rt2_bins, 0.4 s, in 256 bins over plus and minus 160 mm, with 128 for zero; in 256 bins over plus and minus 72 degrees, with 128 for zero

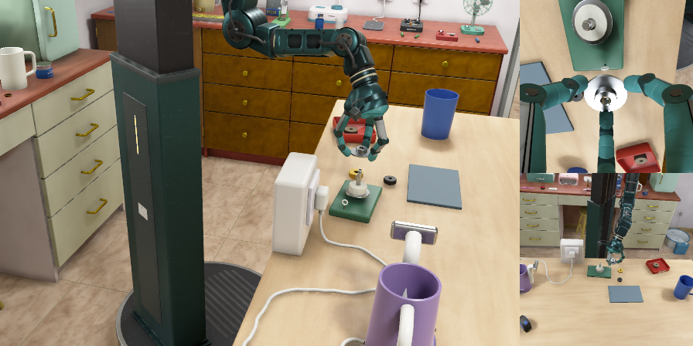R 205 -369 101, 1 0 -100, 6 100 0, 47, tips 0 -33 152, 27 16 152, -27 15 152. Base. Camera -716 -1134 638, 56 69 -46, 78 -62 2

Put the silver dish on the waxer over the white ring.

0 90 95 137 128 128 128 200 128 128 128 128 128 128 128 128 128 128 128 128
